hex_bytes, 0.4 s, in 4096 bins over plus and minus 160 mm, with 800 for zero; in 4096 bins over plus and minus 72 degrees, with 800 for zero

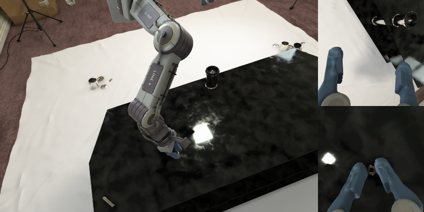R -19 675 339, 37 92 -10, -27 0 -96, 12. L 161 426 925, 12 91 -38, -49 -28 -83, 72. Base. Camera 1145, -10 77 63, 99 12 0

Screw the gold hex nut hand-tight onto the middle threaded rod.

9C24FB58984D7EB73FDF3800800800800800800000800800800
